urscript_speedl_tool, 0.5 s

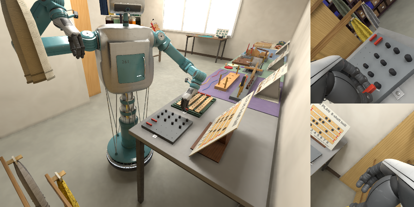R -327 163 675, 0 100 0, 72 0 -69, 33, tips 15 23 124, 24 71 125, 6 70 125. L 216 525 858, 0 100 0, 61 1 79, 6, tips 15 -36 124, 24 -57 125, 7 -57 126. Base. Camera 595, 2 50 86, 100 -4 0

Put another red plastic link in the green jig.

speedl(in_tool([0.000, 0.000, 0.000, 0.00, 0.00, 0.00]), a=5) # right
rq_move(168) # right
set_thumb([0.000, 0.000, 0.000]) # right
set_index([0.000, 0.000, 0.000]) # right
set_middle([0.000, 0.000, 0.000]) # right
speedl(in_tool([-0.035, 0.195, 0.003, 0.00, 0.00, 0.00]), a=5) # left
rq_move(255) # left
set_thumb([0.000, 0.000, 0.000]) # left
set_index([0.000, 0.000, 0.000]) # left
set_middle([0.000, 0.000, 0.000]) # left
set_base([0.000, 0.000, 0.000])
